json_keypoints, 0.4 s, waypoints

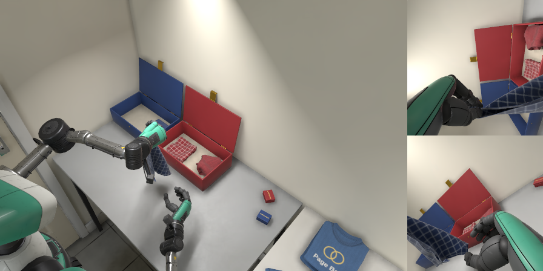R 540 -58 170, 25 95 -17, 97 -26 0, 30, tips 15 24 124, 21 69 125, 4 69 125, -12 70 121, -28 72 109. L 580 73 375, 27 81 -53, -96 27 -7, 0, tips 15 -42 125, 21 -52 126, 4 -50 125, -13 -47 122, -27 -49 110. Base. Camera 136 -615 1205, 50 47 -73, 68 -73 -1
{"right": {"points": [510.0, -172.8, 190.5, 516.0, -52.1, 170.1, 564.2, -64.8, 170.0], "thumb": [14.9, 24.3, 124.4], "index": [20.8, 69.0, 125.3], "middle": [3.7, 69.3, 125.4], "ring": [-12.3, 69.8, 121.3], "little": [-27.6, 71.7, 108.9]}, "left": {"points": [548.6, -23.8, 438.1, 570.8, 75.5, 373.8, 590.0, 70.2, 375.3], "thumb": [14.6, -41.8, 125.0], "index": [20.8, -52.2, 126.1], "middle": [4.5, -50.2, 125.1], "ring": [-12.7, -46.7, 121.9], "little": [-27.0, -49.2, 109.5]}, "base": [0.0, 0.0, 0.000]}

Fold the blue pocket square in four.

{"right": {"points": [509.6, -172.9, 192.3, 515.5, -52.4, 170.5, 563.8, -65.2, 170.4], "thumb": [14.6, 23.9, 124.6], "index": [20.8, 68.9, 125.3], "middle": [3.7, 69.5, 125.5], "ring": [-12.3, 69.9, 121.3], "little": [-28.3, 72.0, 109.9]}, "left": {"points": [548.1, -16.1, 448.8, 570.1, 75.7, 373.9, 589.2, 70.0, 375.3], "thumb": [16.8, -64.4, 115.2], "index": [20.3, -38.8, 120.8], "middle": [4.8, -45.1, 122.7], "ring": [-12.7, -47.4, 121.8]}, "base": [-0.2, 0.2, -0.001]}
